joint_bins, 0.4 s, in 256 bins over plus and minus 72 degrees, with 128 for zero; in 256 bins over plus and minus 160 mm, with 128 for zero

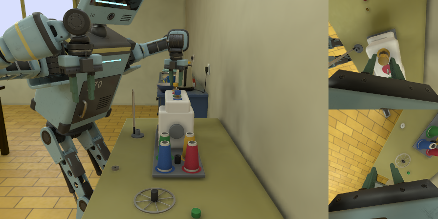R joints 127 76 -76 115 -77 111 -120, 398 -405 343, 0 0 -100, 33 95 0, 38. L joints 141 57 -102 128 -74 90 159, 385 240 285, 0 1 -100, 100 0 0, 37. Torso joints 415. Base. Camera 968 -958 517, -46 85 -27, 88 48 0

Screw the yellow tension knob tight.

128 128 128 128 128 128 128 89 128 128 128 128 128 128 131 1 128 128 128 128
